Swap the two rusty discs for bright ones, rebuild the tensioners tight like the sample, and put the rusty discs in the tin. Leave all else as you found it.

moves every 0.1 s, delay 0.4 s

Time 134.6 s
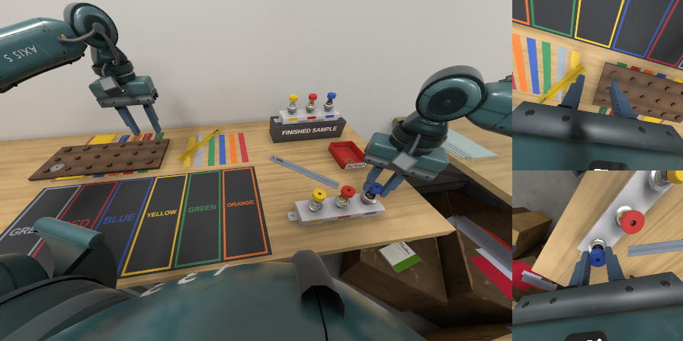C545 R569578310500600500410500543024e622527259 L428563350500600500401500483043e382524292 E515545

R498500501499447500500e499501502
R498500501499447500500
R498500501499448501500
R497500501499448501500
R497500500499447500500e499502502
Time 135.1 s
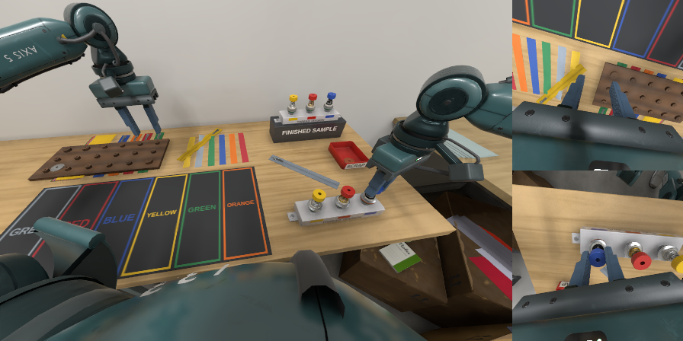C545 R569578310500600500409500458024e622530259 L428563350500600500401500483043e382524292 E515545

R497500500498447500500
R497500500498448501500
R497500500498448501500e499502502
R497500499499447501500
R497500499499447501500
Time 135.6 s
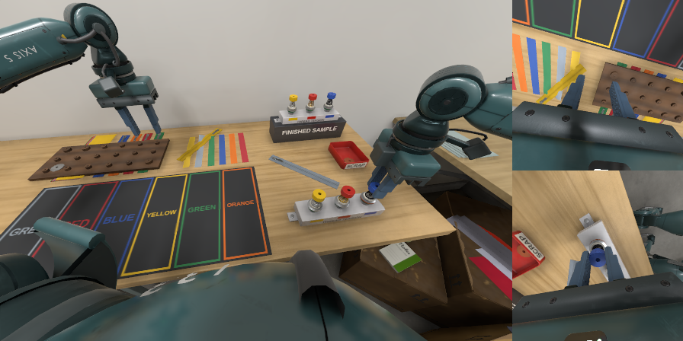C545 R569577310501600501485501401024e622531259 L428563350500600500401500483043e382524292 E515545

R497500499498448500500e499501502
R497500499498448500500
R498500499498447500500
R498500499498447500500
R498500498498448500500e499499501
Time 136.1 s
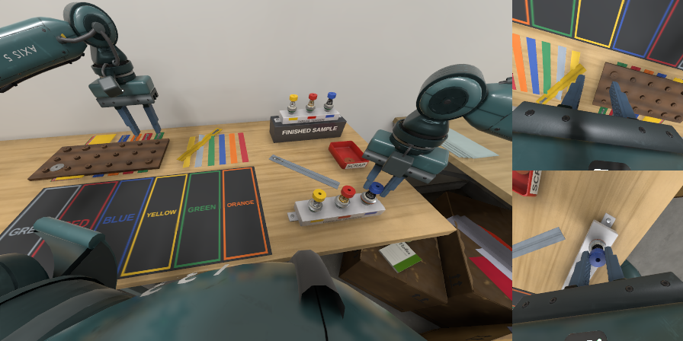C545 R569577310501600501580500440024e622532260 L428563350500600500401500483043e382524292 E515545

R498500498498451500500
R499500499499469500500
R499500499499489500500
hold
hold
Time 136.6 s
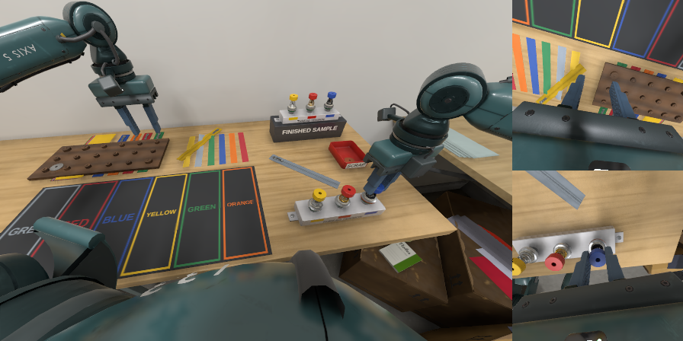C545 R569577310500600501595499532024e622533260 L428563350500600500401500483043e382523292 E515545

R499500499499500500513
hold
hold
hold
R500500500500512500500
